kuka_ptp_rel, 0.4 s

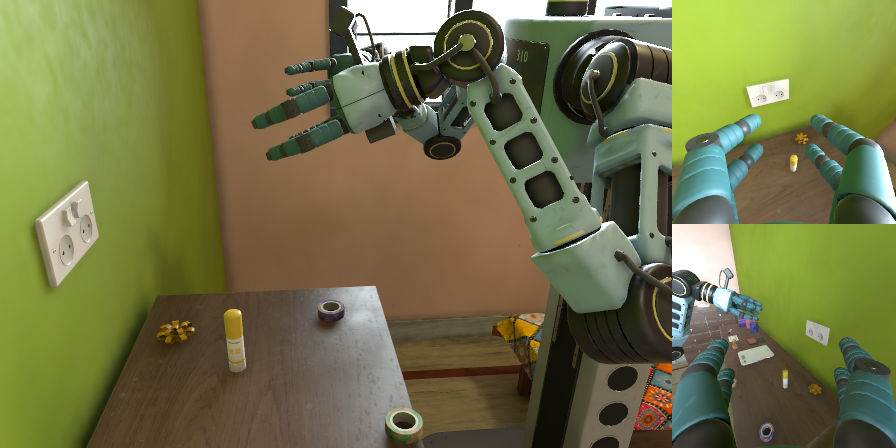R joints 4 39 2 143 -97 49 -109, 416 -82 382, 50 87 -7, 87 -50 0, 112, tips 19 -66 131, 19 66 131, -19 66 131, -19 -66 131. L joints 13 40 12 144 49 -81 104, 486 237 372, 87 -29 -40, -33 -94 -4, 50, tips 19 35 131, 19 -32 131, -19 -32 131, -19 32 131. Torso joints 726. Camera 470 828 504, -7 -92 -39, -100 8 -1

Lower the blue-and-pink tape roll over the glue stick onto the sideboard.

L: PTP_REL {A1 3.83, A2 -1.91, A3 -18.49, A4 -0.68, A5 -7.48, A6 -3.96, A7 4.07}
L: GRIP(67.2)
L: SET_thumb({thumb_x 0.0, thumb_y 17.1, thumb_z 1.7})
L: SET_index({index_x 0.0, index_y -25.0, index_z 3.6})
L: SET_middle({middle_x 0.0, middle_y -25.0, middle_z 3.6})
L: SET_ring({ring_x 0.0, ring_y 25.0, ring_z 3.6})
